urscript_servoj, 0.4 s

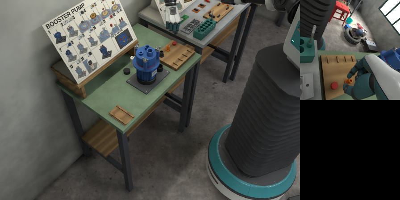R joints 21 64 72 98 -102 -90, 371 -537 899, 0 0 -100, 16 99 0, 6, tips 15 32 124, 15 62 125, 6 44 74, -10 40 66, -22 39 59. Torso joints 333. Base. Camera 933 649 1898, -21 -60 -77, -94 33 0
servoj([0.3647, 1.1242, 1.2591, 1.7109, -1.7848, -1.5622])
rq_move(238)
set_thumb([0.015, 0.032, 0.124])
set_index([0.015, 0.062, 0.125])
set_middle([0.006, 0.044, 0.074])
set_ring([-0.010, 0.040, 0.066])
set_little([-0.022, 0.039, 0.059])
set_torso([0.333])
set_base([0.000, 0.000, 0.0000])

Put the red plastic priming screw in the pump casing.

servoj([0.3593, 1.1174, 1.2489, 1.6994, -1.7859, -1.5933])
set_little([-0.022, 0.039, 0.060])
set_base([0.000, 0.000, -0.0002])
